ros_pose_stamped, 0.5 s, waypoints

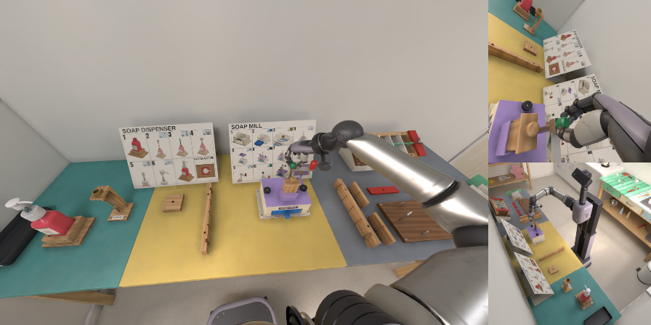R 484 -271 264, 5 -1 -100, 79 61 3, 12, tips 12 27 104, 20 52 106, 5 52 105, -9 36 47. Base. Head -12 46. Camera 130 -19 682, 68 -14 -72, -20 -98 0
pose: {position: {x: 0.4843, y: -0.2714, z: 0.2642}, orientation: {x: 0.443, y: 0.896, z: 0.006, w: 0.023}}
gripper: {position: 0.0120}
thumb: {thumb_x: 0.0122, thumb_y: 0.0274, thumb_z: 0.1041}
index: {index_x: 0.0205, index_y: 0.0522, index_z: 0.1055}
middle: {middle_x: 0.0050, middle_y: 0.0519, middle_z: 0.1048}
ring: {ring_x: -0.0086, ring_y: 0.0364, ring_z: 0.0465}
base: {forward: 0.0000, left: 0.0000, turn_left: 0.000}
head: {pan: -0.202, tilt: 0.800}

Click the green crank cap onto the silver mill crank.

pose: {position: {x: 0.4843, y: -0.2712, z: 0.2660}, orientation: {x: 0.443, y: 0.896, z: 0.007, w: 0.024}}
gripper: {position: 0.0204}
thumb: {thumb_x: 0.0120, thumb_y: 0.0222, thumb_z: 0.1045}
index: {index_x: 0.0204, index_y: 0.0571, index_z: 0.1057}
middle: {middle_x: 0.0050, middle_y: 0.0567, middle_z: 0.1052}
ring: {ring_x: -0.0086, ring_y: 0.0360, ring_z: 0.0467}
base: {forward: 0.0000, left: 0.0002, turn_left: 0.000}
